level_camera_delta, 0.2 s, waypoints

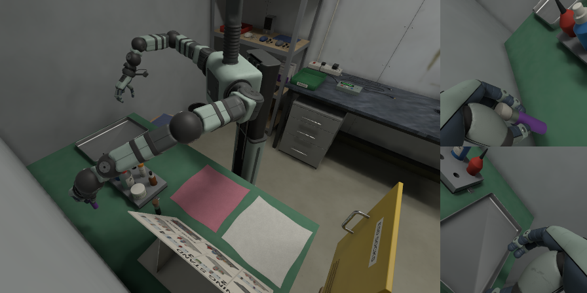R -468 613 1005, 0 100 0, -63 0 -78, 54, tips 13 6 104, 20 73 105, 6 73 105, -9 33 56. L -415 656 409, 0 100 0, 92 0 -40, 8, tips 13 -30 104, 20 -53 105, 4 -48 104, -8 -34 48. Base. Camera 801, 3 68 73, 100 -4 0

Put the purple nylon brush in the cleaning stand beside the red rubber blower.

R500500500500500500501t500499500i500500500m500501500r500500500 L499461531500500500492t501487495i498510497m501503498r500499499 B500500500
